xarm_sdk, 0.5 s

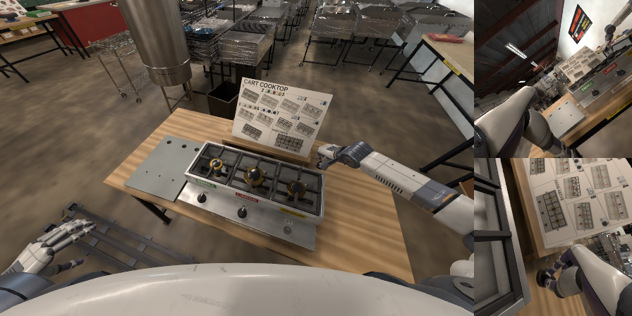R 571 -404 919, 8 -25 -97, 95 31 0, 2, tips 15 34 125, 16 57 126, 7 44 67, -10 41 60, -22 40 54. L 208 439 1011, 56 -32 -76, -66 38 -65, 96, tips 15 12 123, 21 -106 124, 4 -106 125, -13 -107 121, -28 -104 102. Base. Head 0 52. Camera 125 0 1523, 62 0 -79, 0 -100 0
right.set_servo_cartesian([570.9, -404.1, 919.1, -179.8, 14.9, 107.8])
right.set_gripper_position(15)
right.move_thumb(15.0, 33.7, 124.8)
right.move_index(15.9, 56.7, 126.1)
right.move_middle(6.6, 44.1, 67.1)
right.move_ring(-10.3, 41.4, 60.0)
right.move_little(-21.8, 40.1, 54.2)
left.set_servo_cartesian([208.1, 439.3, 1011.0, -139.8, -0.1, -119.6])
left.set_gripper_position(850)
left.move_thumb(15.0, 12.1, 122.9)
left.move_index(21.1, -105.9, 124.1)
left.move_middle(4.3, -105.9, 125.1)
left.move_ring(-12.7, -106.9, 121.3)
left.move_little(-28.1, -104.3, 102.3)
base.move(0.0, 0.0, 0.0)
head.move(0.1, 51.9)

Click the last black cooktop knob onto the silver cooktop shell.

right.set_servo_cartesian([575.6, -387.5, 960.6, -180.0, 14.8, 85.2])
right.set_gripper_position(0)
right.move_thumb(15.4, 39.6, 122.9)
right.move_index(16.9, 51.3, 124.2)
right.move_middle(6.6, 44.1, 67.2)
right.move_ring(-10.5, 41.7, 59.1)
right.move_little(-21.0, 40.9, 53.7)
left.set_servo_cartesian([208.2, 439.5, 1011.1, -139.8, -0.1, -119.6])
left.move_thumb(15.0, 12.2, 122.9)
left.move_index(21.1, -106.1, 124.4)
left.move_middle(4.3, -106.1, 125.1)
left.move_ring(-12.9, -106.7, 122.1)
left.move_little(-28.6, -104.7, 101.6)
base.move(0.0, 0.2, 0.0)
